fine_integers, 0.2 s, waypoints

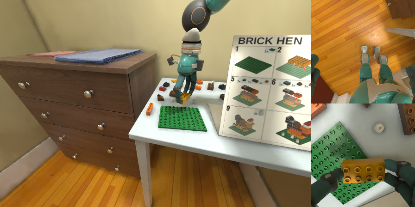R 343 -399 70, 0 -1 -100, 7 -100 1, 57, tips 0 -37 145, 12 37 146, -12 37 147. L 348 132 390, 0 0 -100, 0 -100 0, 126, tips 0 75 145, 12 -74 147, -12 -74 147. Base. Head -46 32. Camera 170 -64 257, 59 -61 -53, -72 -70 0
34333,-39854,6998,31302,1102,34,5708,0,-3682,14501,1151,3734,14645,-1152,3738,14652,34791,13166,39020,-31386,-2,-4,12610,0,7515,14544,1151,-7405,14655,-1152,-7405,14655,0,0,0,-7994,5608

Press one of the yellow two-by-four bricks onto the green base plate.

34834,-36795,6660,30658,6719,148,4211,0,-328,13416,1152,1053,13961,-1151,955,13961,34806,13192,39034,-31423,-1,4,12610,0,7515,14544,1152,-7405,14655,-1151,-7405,14655,-42,13,-12,-7972,5610
